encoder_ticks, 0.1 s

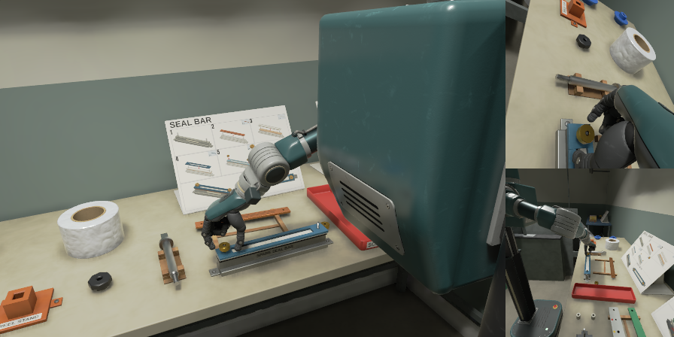R joints 77 15 -110 95 51 -36 38, 458 164 68, -1 1 -100, 45 89 1, 28, tips 15 17 124, 15 76 125, 6 43 74, -10 40 66, -21 39 59. Torso joints 765. Camera -214 289 526, 89 -27 -37, -31 -95 -5
2923,2215,800,3134,2633,1643,2477,28,15,17,124,15,76,125,6,43,74,-10,40,66,-21,39,59,765

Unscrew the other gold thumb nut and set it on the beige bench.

2923,2216,800,3135,2631,1643,2478,26,15,19,124,15,74,125,6,43,73,-10,40,65,-21,39,59,765
